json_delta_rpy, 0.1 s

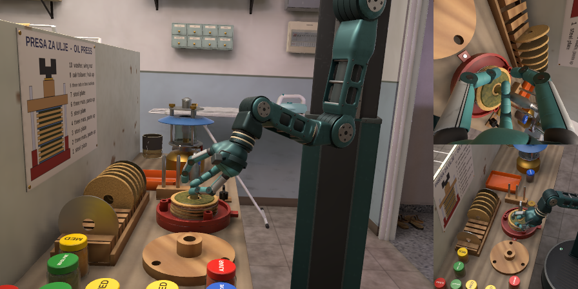R 327 -366 94, 3 -76 -65, -65 -51 57, 21, tips 0 -19 153, 17 10 152, -16 9 152. Base. Camera 1172 -85 374, -95 -25 -20, -26 96 4

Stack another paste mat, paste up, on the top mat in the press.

{"arm": {"position": {"x": 6.2, "y": -15.1, "z": 3.0}, "rotation": {"roll": 0.8, "pitch": -3.8, "yaw": -2.2}}}
